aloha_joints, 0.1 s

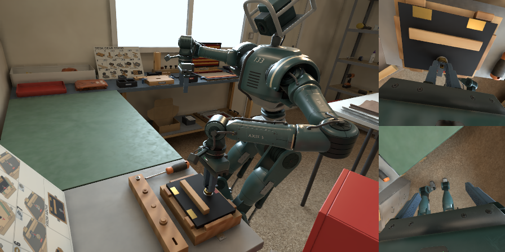R joints 91 43 -76 116 -82 103 -106, 388 -151 1054, 0 0 -100, 0 -100 0, 110. L joints 40 76 -50 110 77 -85 -133, 386 391 884, 0 0 -100, 28 -96 0, 21. Torso joints 408. Base. Camera 600 962 1376, -20 -88 -43, -98 19 7
[0.703, 1.322, -0.878, 1.915, 1.335, -1.485, -2.326, 0.19, 1.594, 0.753, -1.331, 2.031, -1.440, 1.792, -1.847, 1.00, 0.408, 0.000, 0.000, 0.000]

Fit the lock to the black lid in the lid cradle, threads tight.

[0.701, 1.314, -0.881, 1.901, 1.339, -1.486, -2.334, 0.00, 1.594, 0.753, -1.331, 2.031, -1.439, 1.792, -1.847, 1.00, 0.408, 0.000, 0.000, 0.000]
